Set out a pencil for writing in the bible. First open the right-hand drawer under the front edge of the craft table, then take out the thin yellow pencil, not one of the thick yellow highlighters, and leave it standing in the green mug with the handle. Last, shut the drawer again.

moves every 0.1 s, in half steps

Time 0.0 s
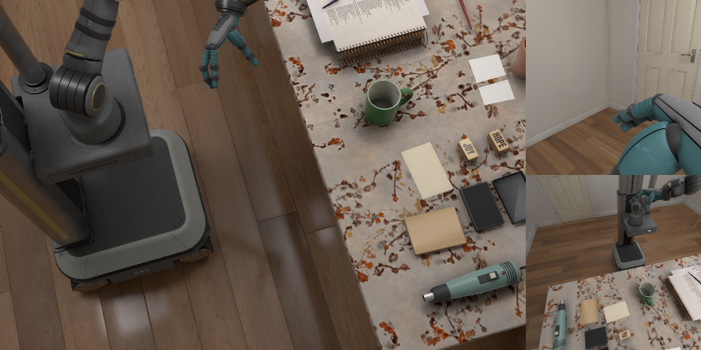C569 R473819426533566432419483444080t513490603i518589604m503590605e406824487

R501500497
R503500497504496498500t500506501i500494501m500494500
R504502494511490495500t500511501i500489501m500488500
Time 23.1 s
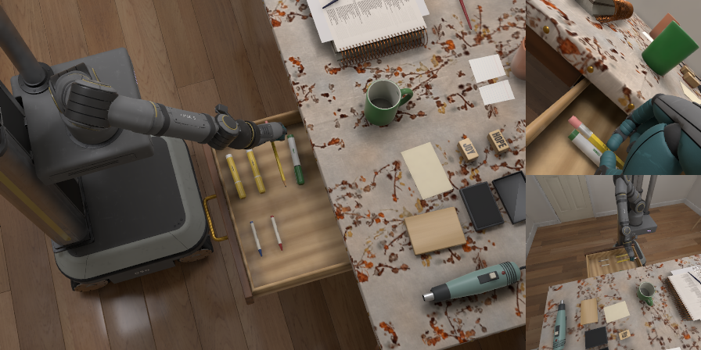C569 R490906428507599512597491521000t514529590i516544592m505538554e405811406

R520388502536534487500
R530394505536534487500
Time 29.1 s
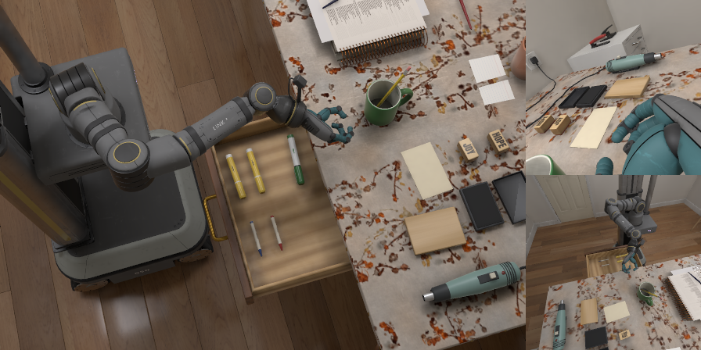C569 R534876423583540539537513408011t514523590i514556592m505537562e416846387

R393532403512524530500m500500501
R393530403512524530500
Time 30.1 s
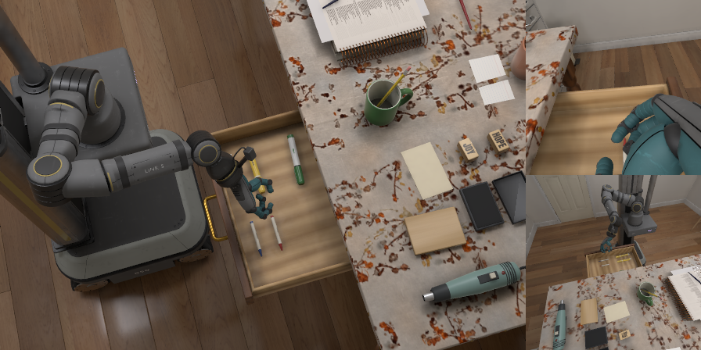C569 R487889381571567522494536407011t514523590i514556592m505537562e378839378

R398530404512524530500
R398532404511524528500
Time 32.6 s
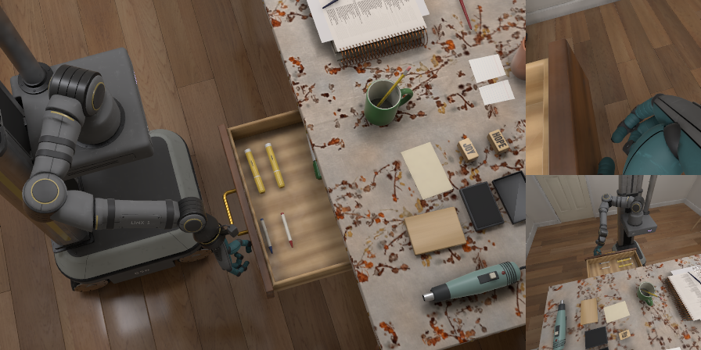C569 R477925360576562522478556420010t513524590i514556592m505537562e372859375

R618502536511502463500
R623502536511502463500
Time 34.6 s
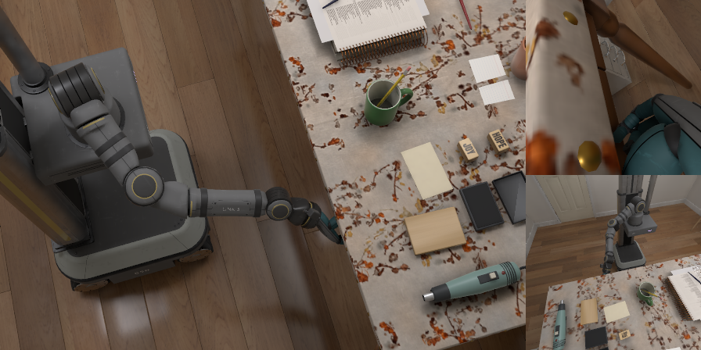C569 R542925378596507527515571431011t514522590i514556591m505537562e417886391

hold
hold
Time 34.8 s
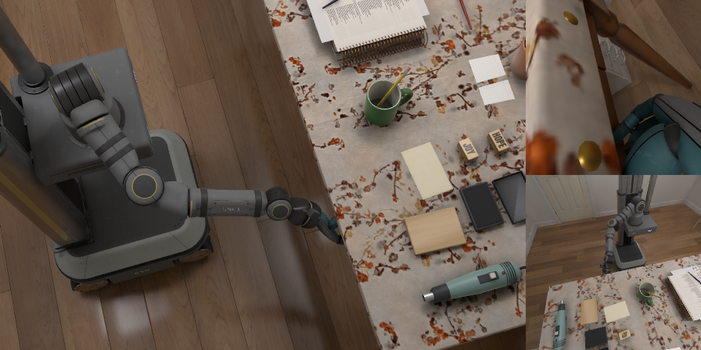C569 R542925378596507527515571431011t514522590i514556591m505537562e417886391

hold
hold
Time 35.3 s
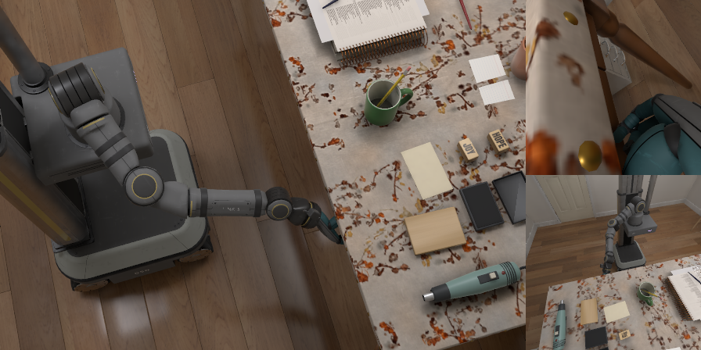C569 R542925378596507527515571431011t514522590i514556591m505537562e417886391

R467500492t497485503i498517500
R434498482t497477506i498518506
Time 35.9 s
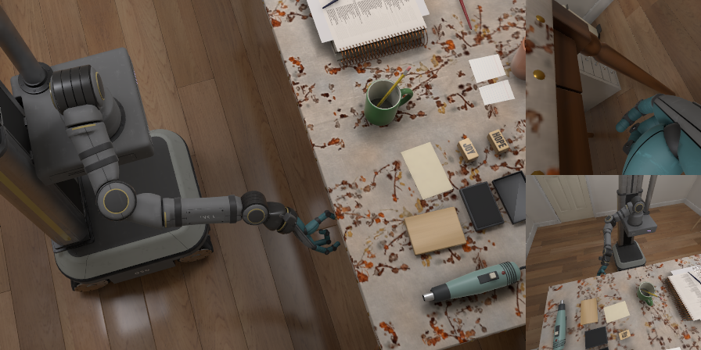C569 R525923373595513527510570429041t512502597i512576598m505537563e400885381

R420458479489500537500e455406460
R447472487494498528500e471434477
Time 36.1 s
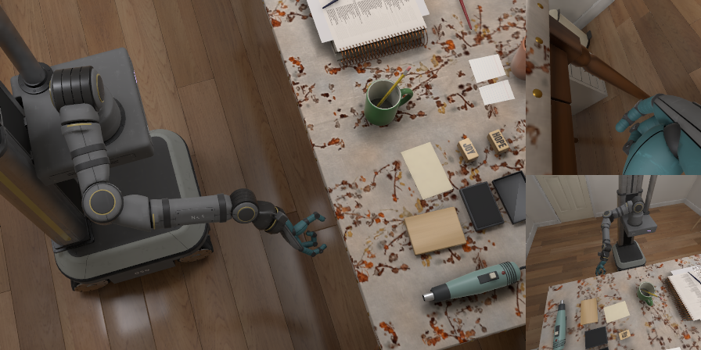C569 R519920371594521526504569428041t512503597i513576598m505537563e395877378

R471486492496498517500e485462489
hold
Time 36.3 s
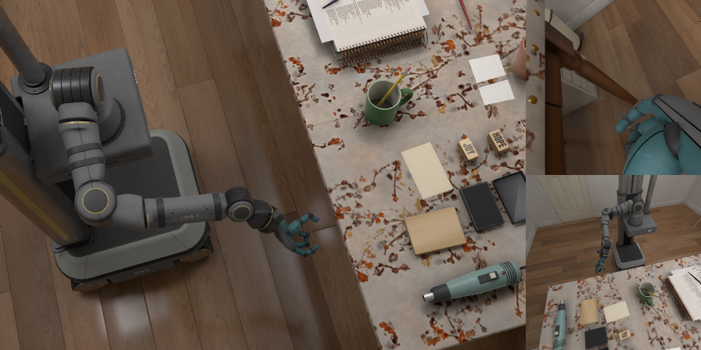C569 R514918370592530526499568426041t512503597i513576598m505537563e394873376

hold
hold
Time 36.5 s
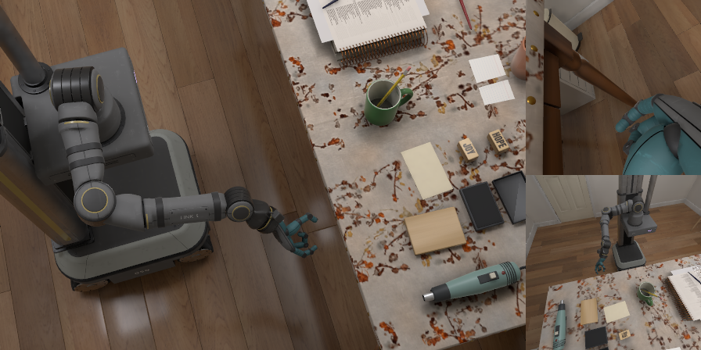C569 R514918370592531526498567426041t512503597i513576598m505537563e394873376

hold
hold
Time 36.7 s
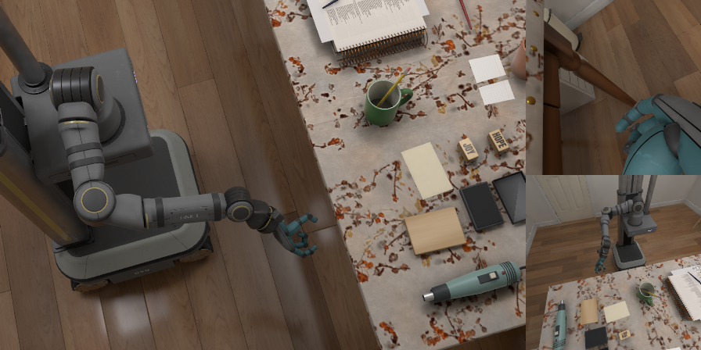C569 R514918370591531526498567426041t512503597i513576598m505537563e394873376

hold
hold
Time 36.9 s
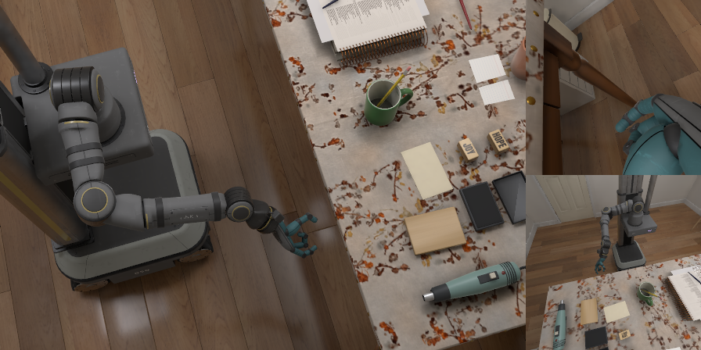C569 R514918370591531526498567426041t512503597i513576598m505537563e394873376

hold
hold
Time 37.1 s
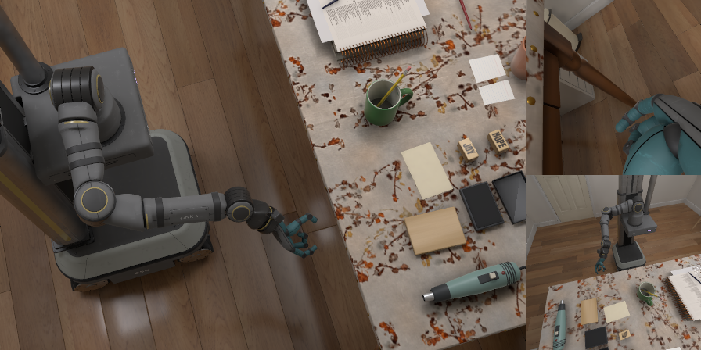C569 R514918370591531526498567426041t512503597i513576598m505537563e394873376

hold
hold
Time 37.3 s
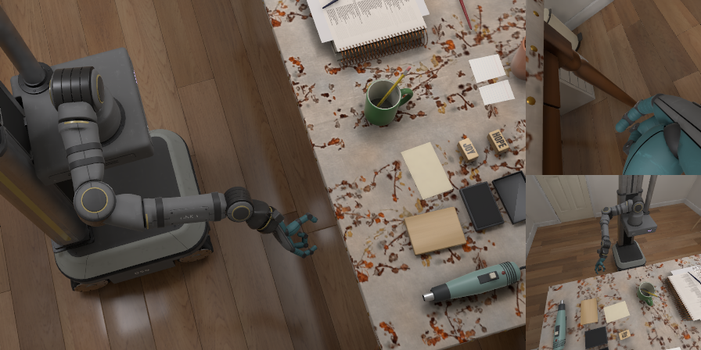C569 R514918370591531526498567426041t512503597i513576598m505537563e394873376

done
